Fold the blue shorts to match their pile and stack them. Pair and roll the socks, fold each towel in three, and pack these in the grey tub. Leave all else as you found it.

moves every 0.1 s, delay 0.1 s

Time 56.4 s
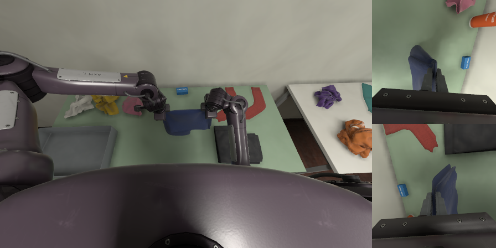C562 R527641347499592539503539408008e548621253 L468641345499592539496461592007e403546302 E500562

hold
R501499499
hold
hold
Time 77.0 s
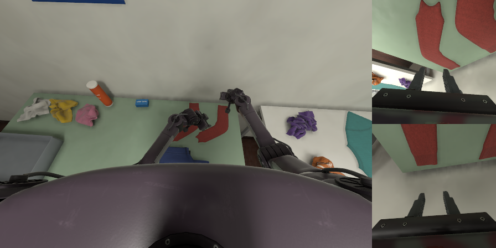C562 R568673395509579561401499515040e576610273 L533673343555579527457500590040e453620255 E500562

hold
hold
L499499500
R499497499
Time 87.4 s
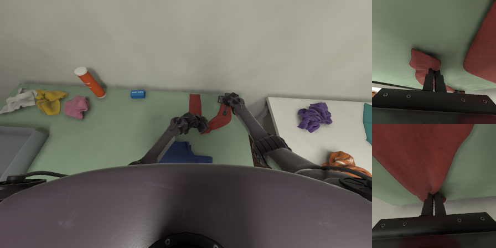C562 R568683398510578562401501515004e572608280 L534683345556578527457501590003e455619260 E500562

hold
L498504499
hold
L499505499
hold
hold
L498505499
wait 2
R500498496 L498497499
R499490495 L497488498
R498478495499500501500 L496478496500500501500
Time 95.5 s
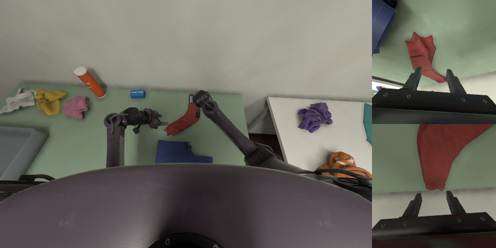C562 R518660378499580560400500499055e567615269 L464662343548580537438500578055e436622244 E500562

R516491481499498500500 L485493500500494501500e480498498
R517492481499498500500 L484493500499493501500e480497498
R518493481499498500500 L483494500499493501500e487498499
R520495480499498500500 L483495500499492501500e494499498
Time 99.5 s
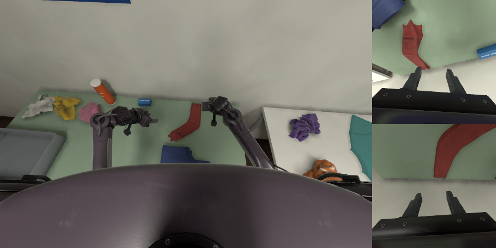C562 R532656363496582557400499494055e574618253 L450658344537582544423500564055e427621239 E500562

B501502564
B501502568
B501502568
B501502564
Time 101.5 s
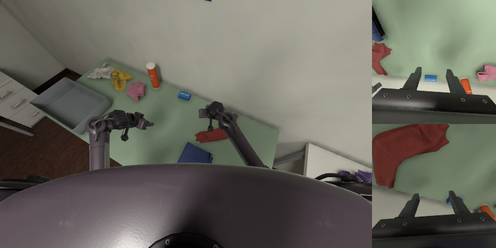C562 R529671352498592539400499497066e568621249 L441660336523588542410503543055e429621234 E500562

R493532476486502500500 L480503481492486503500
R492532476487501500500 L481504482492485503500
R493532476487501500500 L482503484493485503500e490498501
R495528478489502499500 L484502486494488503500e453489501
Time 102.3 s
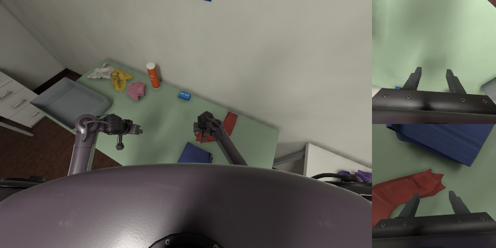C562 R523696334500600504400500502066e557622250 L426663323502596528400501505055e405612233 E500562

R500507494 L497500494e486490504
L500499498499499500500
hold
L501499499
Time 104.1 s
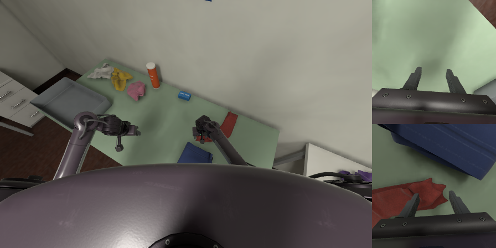C562 R524708332504600500400504493066e557620256 L424663321500597526400500500055e401610234 E500562

R502505500
hold
R500499499501500500500
hold
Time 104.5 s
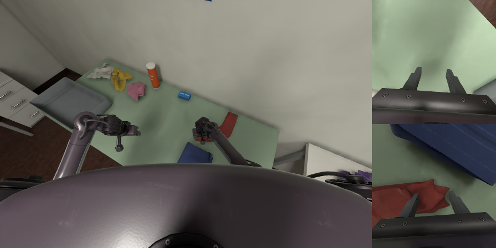C562 R524710333505600500401505490066e557620257 L424663321500597526400500500055e401610234 E500562

hold
hold
R501501499
R501502499
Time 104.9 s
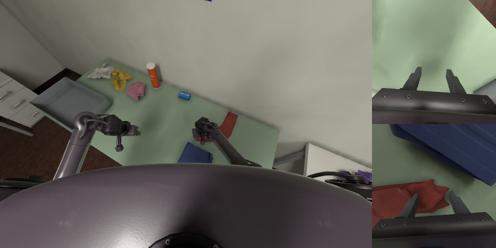C562 R524711332505600501401505490066e557620257 L424663321500597526400500500055e401610234 E500562

R501502499
R501502500
R501503499
R501503499
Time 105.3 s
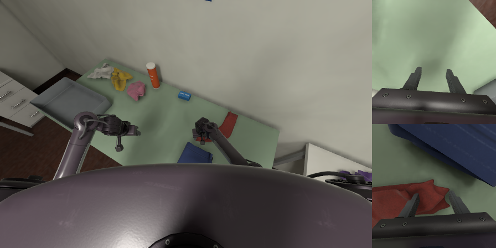C562 R524712333505600501401505490066e557620258 L424663321500597526400500500055e401610234 E500562

R501502499
R501503499
hold
hold
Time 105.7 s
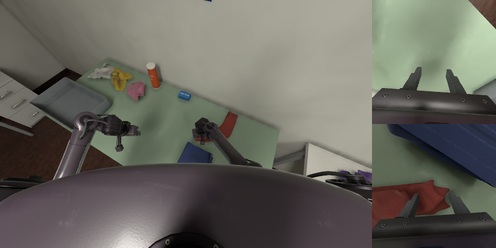C562 R524712333505600501401505490066e557620259 L424663321500597526400500500055e401610234 E500562

R501503499500500500460 L501500500
R501502499500500500460
R501502498500500499460
hold
hold
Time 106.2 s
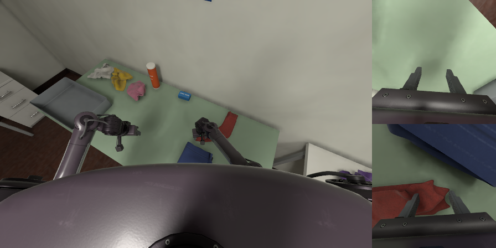C562 R524712333505600500401505490058e557620259 L424663321500597526400500500055e401610234 E500562

R502502498500500500490
R501502498500500500490
R502502498500500500490
R502502498500500501490
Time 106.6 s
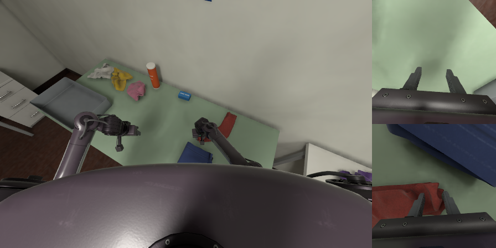C562 R524712333506600501401506490041e557620259 L424663321500597526400500500055e401610234 E500562

R502502498500500501490
hold
R501503498500500500490
R500502498500500500490
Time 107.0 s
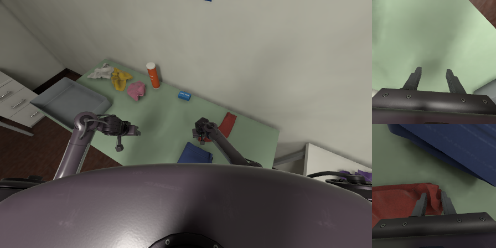C562 R525712333506600501401506490022e557620259 L424663321500597526400500500055e401610234 E500562

R500502497499500501490
R500503497499500501490
R500503497500500500493
R501503497500500500494
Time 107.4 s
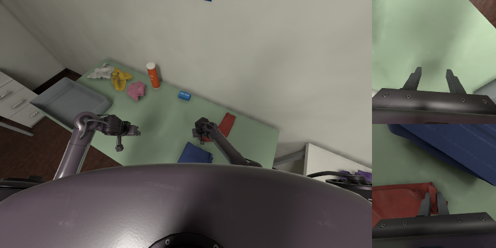C562 R524712333506600501401506490007e557620259 L424663321500597526400500500055e401610234 E500562

hold
hold
hold
hold
hold
hold
hold
hold
hold
hold
R501504497
hold
R501503497
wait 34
R501498500500502500500
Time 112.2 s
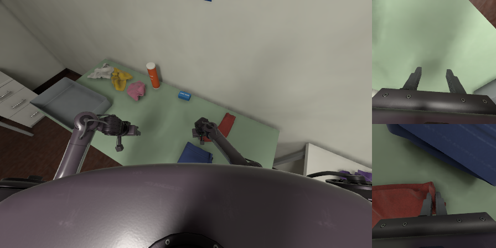C562 R524712333506600501401506490007e557620259 L424663321500597526400500500055e401610234 E500562

R501493503500504499500
R500490508499507498500
R499490511500510497500
R500493512500512496500 L501499499
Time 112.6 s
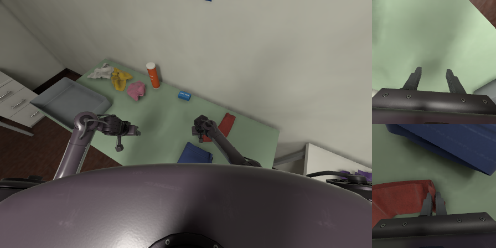C562 R524709336509600500400509501007e555619261 L424663321500597526400500500055e401610234 E500562

R500495512499513496500
R499496512499514496500
R500497512500514496500
R500498513500515496500
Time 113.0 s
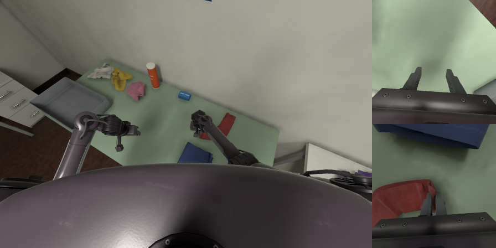C562 R524707342515599496403515521007e550616269 L424663321500597526400500500055e401610234 E500562

R500499513499515496500
R500499511499513497500
R501499507500509498500
R501499502500505499500
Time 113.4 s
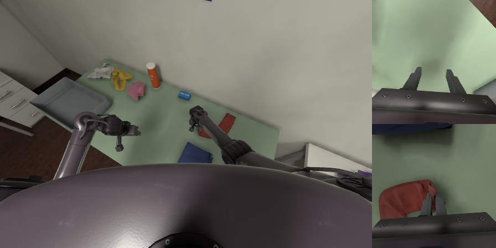C562 R523707347518598491410520539007e544610277 L424663321500597526400500500055e401610234 E500562

hold
hold
hold
hold
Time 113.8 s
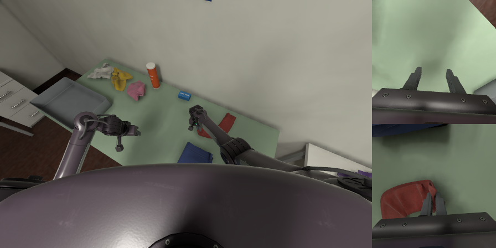C562 R523707347518598491411520540007e544610278 L424663321500597526400500500055e401610234 E500562

hold
B501502500
B505509500
B510519500
B515529500
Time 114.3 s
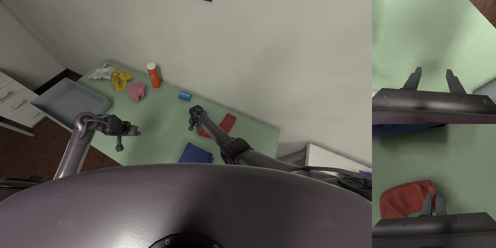C562 R522707348518598491411520540007e541610279 L423663321500597526400500500055e399610235 E500562

R496499501 B519537500
B523545501
B526550501
B527553500
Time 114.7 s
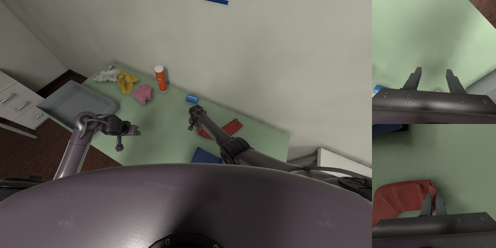C562 R523707348518598491411520540007e543610278 L424663321500597526400500500055e401610234 E500562

B528554500
B528554500
B527552501
B525548501
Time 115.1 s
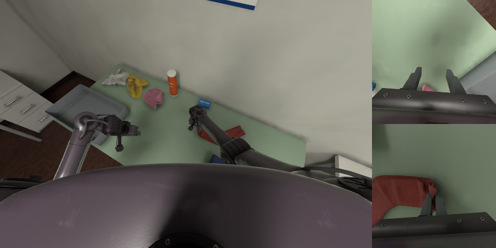C562 R523707347518598491411520540007e544610278 L425663321500597526400500500055e401610233 E500562

B522542500
B519535500
B514527500
B509518500
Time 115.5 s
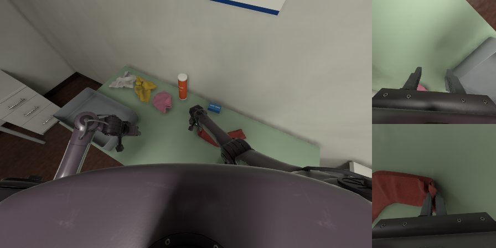C562 R524707347519598491411521540007e545610277 L425663320501597526400500500055e402610233 E500562

B504508500
hold
hold
hold
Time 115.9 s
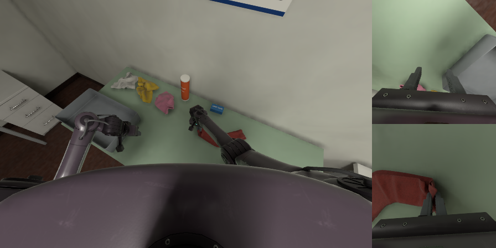C562 R524707347518598491411520540007e544610278 L425663320500597526400500500055e401610234 E500562

hold
hold
hold
hold
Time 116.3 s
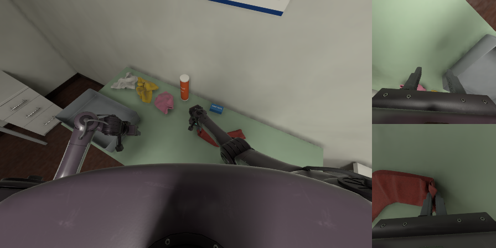C562 R523707347518598491411520540007e544610278 L424663321500597526400500500055e401610234 E500562

hold
hold
L501499499
hold
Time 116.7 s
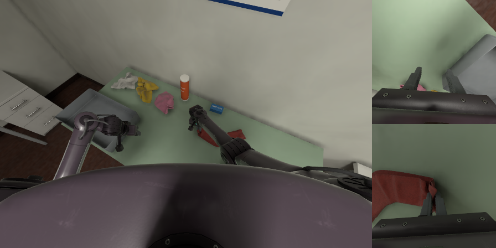C562 R523707347518598491411520540007e543610278 L424663321500597526400500500055e401610234 E500562

hold
hold
hold
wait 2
Re502497505
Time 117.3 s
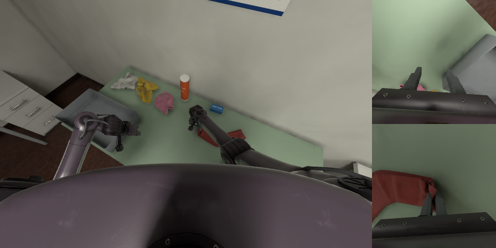C562 R523707347518598491411520540007e544610278 L424663321500597526400500500055e401610234 E500562

hold
Re505495509
R499499498500501500500
R494498497500505500500
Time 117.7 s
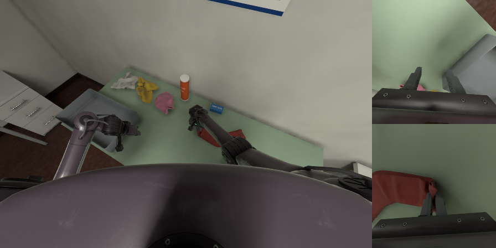C562 R523707347519598491411521540007e546609280 L424663321500597526400500500055e401610234 E500562

R487498493500508500500
R483498489500512500500
R483499485500513500500
R485499483501513500500
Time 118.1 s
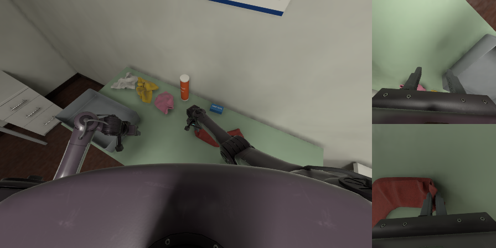C562 R517707344517598488417521552007e542610278 L424663321500597526400500500055e401610234 E500562

R489499482501513500500
R492499479501512501500
R495499478501512501500
R498500476501511501500
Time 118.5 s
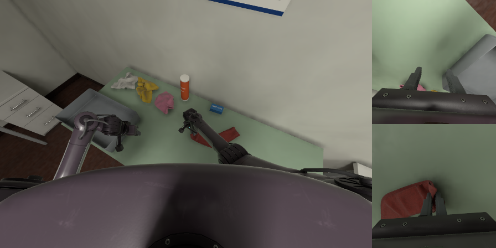C562 R512707336514598487429519567007e542615269 L424663321500597526400500500055e401610234 E500562

R499499477501510501500
R501499481501507501500
R502499487501504501500
R502500493500502501500
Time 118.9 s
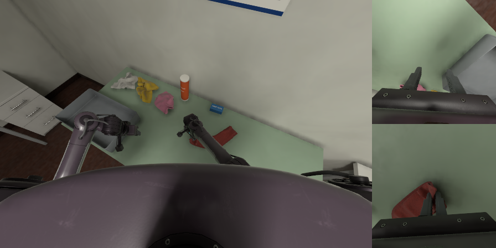C562 R511707328511598487438517576007e545619260 L424663321500597526400500500055e401610234 E500562

hold
hold
hold
B501502500
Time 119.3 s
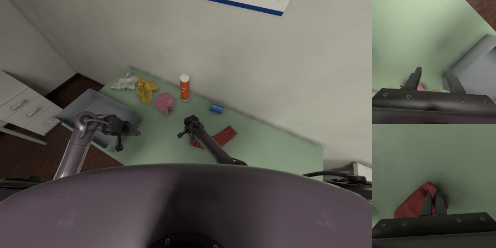C562 R512707327510599486439517577007e545619259 L424663321500597526400500500055e401610234 E500562

R501499499 B505508500
B512519500
B518530499
B524540499
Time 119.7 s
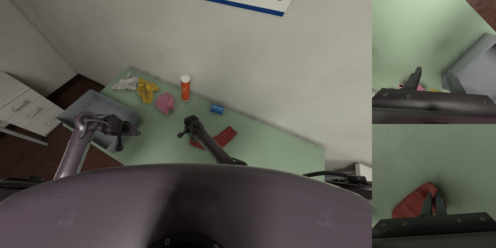C562 R510707328510599487438517577007e540619263 L423663322500597526400500500055e396610237 E500562

R496500502500500499500 B528547500
R498499500 B531551500
B531552499
B531550499
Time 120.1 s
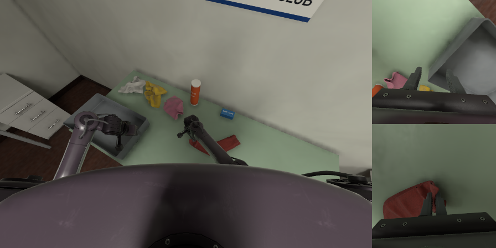C562 R512707327511598486439517577007e542619261 L424663321500597526400500500055e398610236 E500562

B528546499
B524540499
B519532499
B514522500
